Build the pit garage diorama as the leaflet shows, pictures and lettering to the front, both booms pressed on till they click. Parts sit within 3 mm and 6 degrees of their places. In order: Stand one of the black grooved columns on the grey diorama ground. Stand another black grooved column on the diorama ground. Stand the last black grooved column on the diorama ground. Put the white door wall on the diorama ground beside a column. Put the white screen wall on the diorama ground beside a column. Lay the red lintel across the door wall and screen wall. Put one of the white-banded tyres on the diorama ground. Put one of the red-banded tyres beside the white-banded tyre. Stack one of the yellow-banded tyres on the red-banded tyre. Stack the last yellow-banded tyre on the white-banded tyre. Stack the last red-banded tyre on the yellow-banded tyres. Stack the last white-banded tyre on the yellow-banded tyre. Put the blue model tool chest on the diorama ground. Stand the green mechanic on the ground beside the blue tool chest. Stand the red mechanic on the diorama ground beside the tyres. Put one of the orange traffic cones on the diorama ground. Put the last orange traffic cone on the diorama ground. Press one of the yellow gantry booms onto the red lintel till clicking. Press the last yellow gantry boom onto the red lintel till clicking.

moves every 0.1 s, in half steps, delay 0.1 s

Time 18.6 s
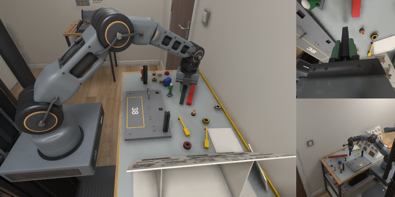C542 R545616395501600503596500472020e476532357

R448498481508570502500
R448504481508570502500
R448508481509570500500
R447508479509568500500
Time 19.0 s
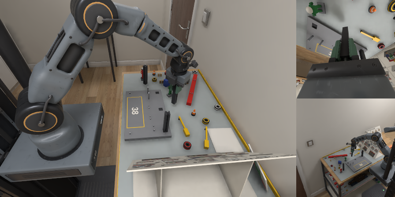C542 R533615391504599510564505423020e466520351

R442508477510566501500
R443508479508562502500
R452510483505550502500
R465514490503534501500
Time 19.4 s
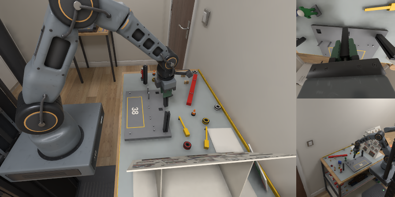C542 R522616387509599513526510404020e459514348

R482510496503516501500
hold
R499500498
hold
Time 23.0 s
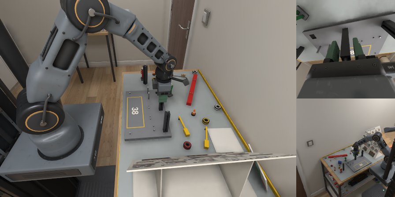C542 R519624388500600500509500400040e464519353

R500494500
R500478500
R500462500
R500450500
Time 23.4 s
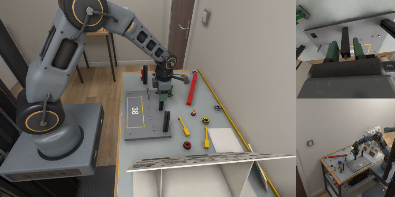C542 R519620388500600500509500400040e462518352

R500448500
R500452504
R495458516500504500500
R485464543500512500500
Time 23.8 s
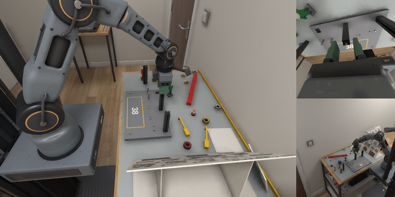C542 R519610389500600500509500400040e459515350

R476474573500524500500
R469488597500536500500
R463502612500546500500
R459512616500554500500
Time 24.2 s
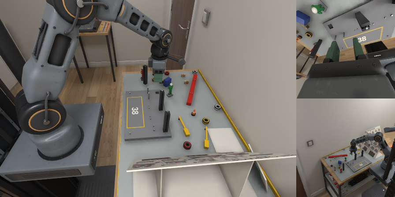C542 R513606406500600500488500401040e456516355

R457516617500556500500
R457514617500552500500
R458510614503548501500
R460508606503538501500
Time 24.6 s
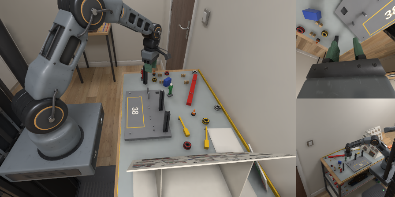C542 R504608432500600499450499413040e456523369

R468506591502526499500
R477506565500514500500
R485504540
R496502518
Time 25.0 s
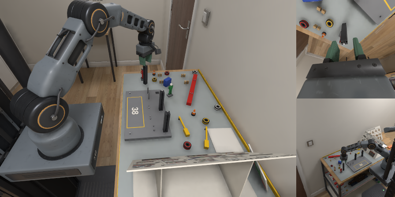C542 R498610449500600500436499423040e455533380

R500500504502500499500
hold
hold
R502516499
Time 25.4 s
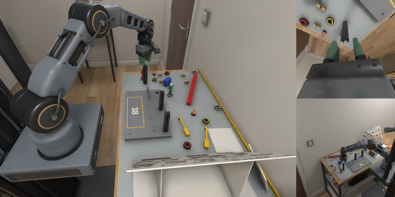C542 R497610450500600500436500423040e455534381

R504532498
R502544499
R502548499
R500546500
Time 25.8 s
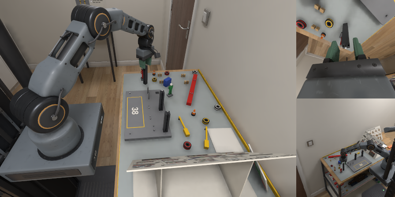C542 R498617450500600500436500423040e456536382

R500540500
R500530500
R500520500
hold
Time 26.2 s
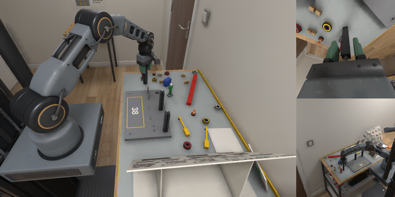C542 R498625450500600500436500423040e457539384

hold
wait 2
R500500500500500500460
hold
hold
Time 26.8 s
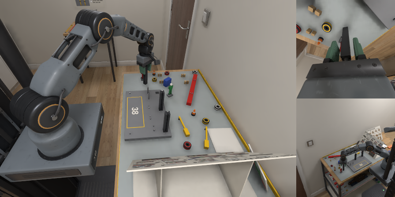C542 R498625450500600500436500423040e457540385

hold
hold
hold
R501498497
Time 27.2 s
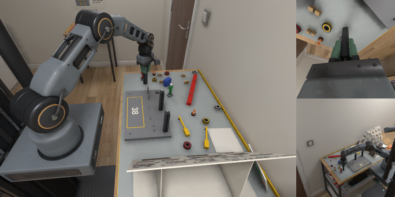C542 R498625450500600500436500423020e457540385

R503482496501496502500
R509464491503490501500
R524456469505474502500
R540460444507458505500
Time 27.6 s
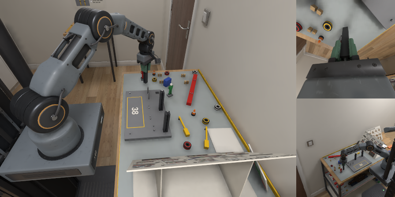C542 R499622449499600501439501421020e457538383

R551474426511444508500
R557488416514434508500
R556500412513432507500
R552506416512440505500
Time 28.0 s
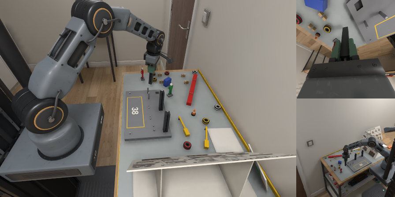C542 R509616434493599508474506404020e462530373

R540512437507456505500
R527512458504474503500
R513508479500488500500
R503502494500496500500
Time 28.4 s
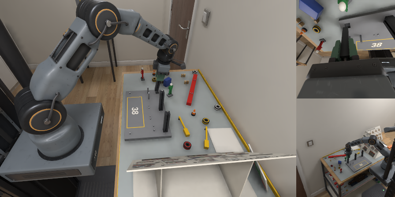C542 R518618420487598511507512401020e467529366

hold
R500500500
hold
R500504500
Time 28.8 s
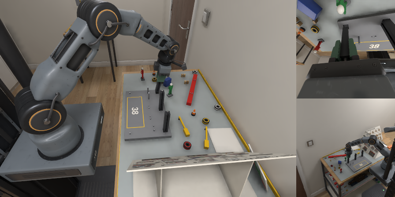C542 R518618419487598511509512401020e468529366

R500510500
R500512500503500501500
R502508499
R504504495
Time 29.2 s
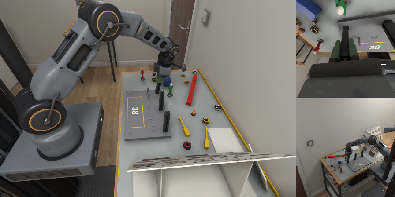C542 R518620419486598512509513401020e468530366

R506502494499500498500
R504502498496500497500
R498504501494500494500
R495506503492500490500
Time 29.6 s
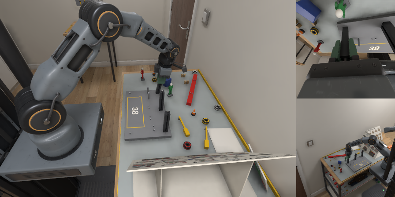C542 R519621419487599511509512401020e469530366

R495504503492500490500
R495504503493500492500
R495506503493500492500
R495508503493500492500
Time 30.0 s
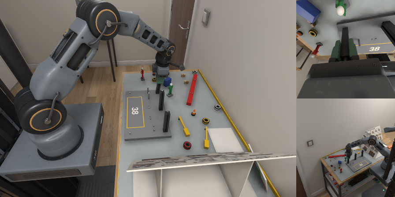C542 R518622420493600507509507401020e467530367

R495506503494500494500
R495506503494500494500
R493506504494500494500
R495506503495500496500
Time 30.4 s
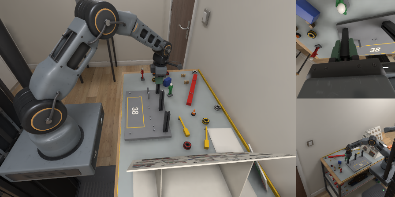C542 R516623421498600503510503400020e465530369

R496506502
R498504501
hold
hold
R500500500500500500500
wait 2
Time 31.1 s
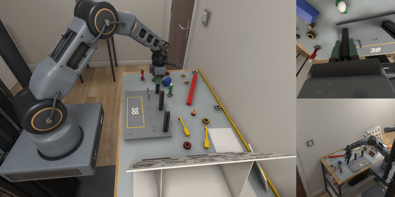C542 R516624421500600501510501400020e464530370

hold
R500500500500500500512
hold
hold
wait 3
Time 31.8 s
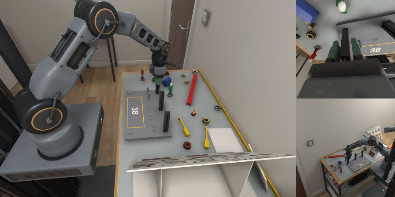C542 R516624421500600501510501400032e464530370

R500492500
R500474500
R500458500
R500448500
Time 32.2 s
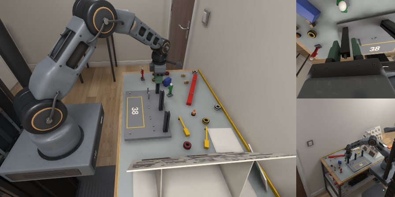C542 R516620421500600501510501400032e464529369

R501446497500502500500
R507450492500506500500
R520462475501512497500
R544474451502520492500
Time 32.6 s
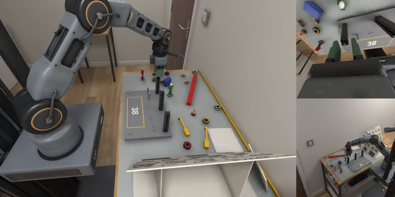C542 R517609420501600501506501400032e461525366

R564486426503532489500
R580496408505544484500
R588504399507554480500
R591508395508562477500
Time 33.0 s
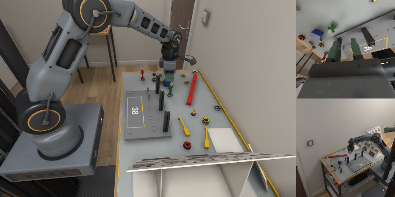C542 R532607403511599503479505402032e463521358

R589512392508566477500
R589516392507570476500
R587520393508572473500
R589522392508572473500
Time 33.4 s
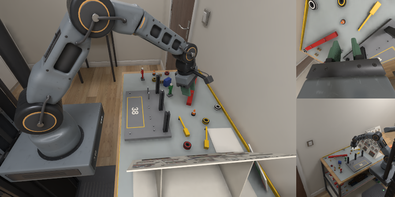C542 R551610380529596499436518425032e468521350

R586520391509570475500
R586520391509568475500
R588516390507566476500
R589514392505562477500
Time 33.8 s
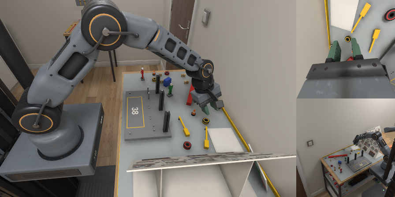C542 R569614356542590486413536467032e476526344

R587512397505554479500
R581514403505542484500
R569514414502530487500
R549512436501516493500
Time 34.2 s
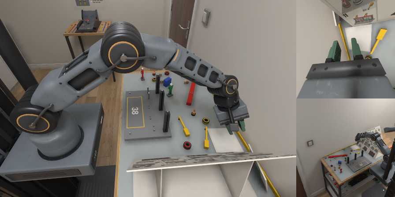C542 R587617334546585474412548501032e487537338

R532508462
R515502485
hold
hold
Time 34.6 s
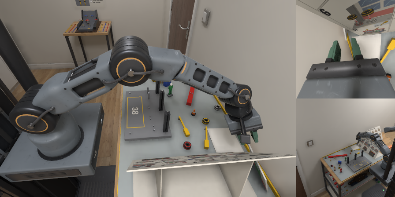C542 R593618326546584472413549505032e492544334

R500500500
hold
hold
R500502500
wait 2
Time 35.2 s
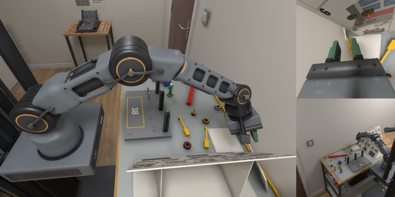C542 R593619326546584472413550505032e492544334

hold
R505508497500500500486
R511518494
R513524491
R511524491
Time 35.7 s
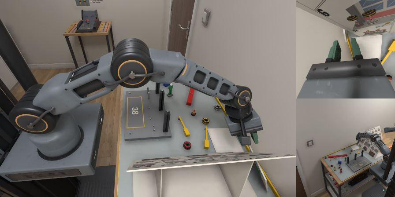C542 R594620326546584472413550505027e493546334

R511520491
R511520494
R511516494
R507512496
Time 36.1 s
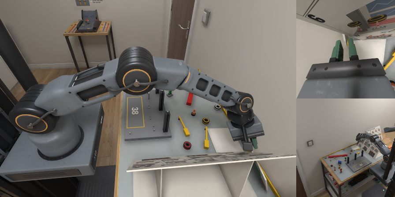C542 R597625324546584472413549505018e495551333

hold
hold
R500502500500500500482
hold
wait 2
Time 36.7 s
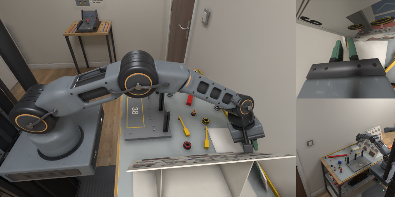C542 R597627324546584471413550505018e496553333

hold
hold
hold
hold
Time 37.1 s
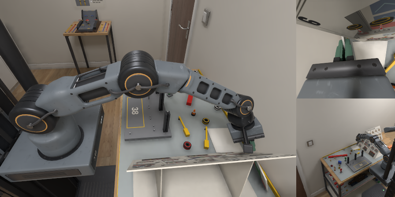C542 R597627324546584472413549505003e496553333

R502498499500498500500
R502494504500492504500
R503488510501484511500
R502480517500480512500
R502474524499482507500
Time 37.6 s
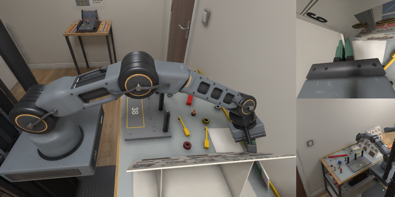C542 R598626325544586475411546500003e496554332

R500462534499490503500
R499450544500496500500
R495432557502496495500
R490416569503494489500
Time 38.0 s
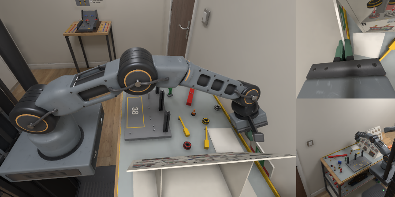C542 R598618332544587478410543492003e495551335

R479402578508496489500
R464400579510500492500
R441404571511502496500
R421412560512506500500
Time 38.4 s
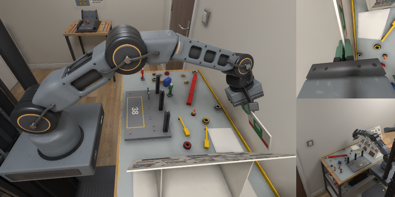C542 R594598348550585484414550492003e487538340

R400426542513510507500
R383446524511512512500
R371466510510514515500
R363478500509516516500
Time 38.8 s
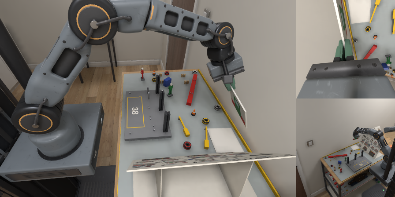C542 R573582358547587488412548502003e469519341

R361488497508516514500
R360494499508516514500
R361502508506512515500
R364510518503506514500
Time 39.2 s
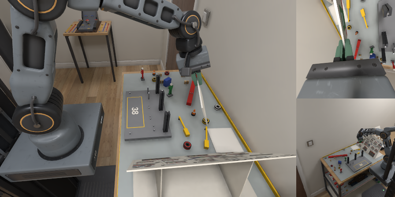C542 R543578358537592490409539515003e448507336

R370522533502498515500
R379538546498490517500
R396560560493482520500
R416580567487476523500
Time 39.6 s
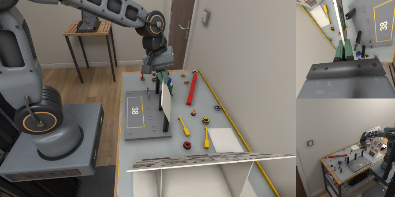C542 R515582366528596491405529514003e432503332

R437600564483474528500
R455610555480478527500
R472602536481486524500
R484584520486492519500
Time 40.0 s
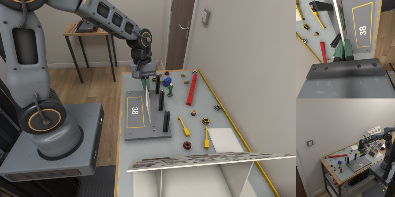C542 R500602379513598483401512495003e440506342

R492562507491496512500
R496542502493498508500
R497528499
R500520500
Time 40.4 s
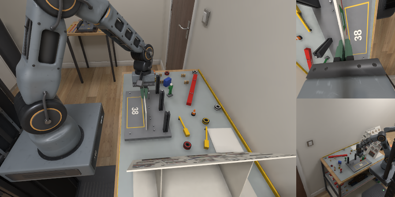C542 R498617382503597475400500491003e449511352

R502510499
hold
hold
R500500500500500500500
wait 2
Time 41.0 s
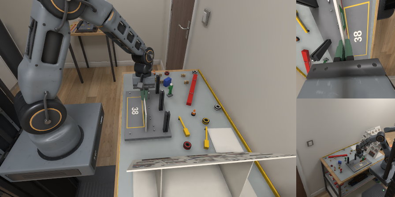C542 R498619382502597474400500490003e451512353

hold
R500500500500500500510
hold
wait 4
R501502493503500501500
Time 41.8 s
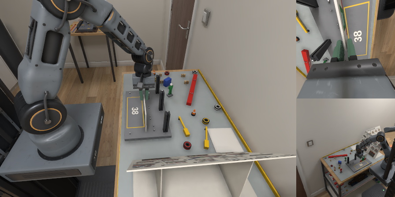C542 R498619382502597474400500490013e451512353

R502504478509500500500
R505506463514500501500
R504508454520500503500
R504508450522500502500
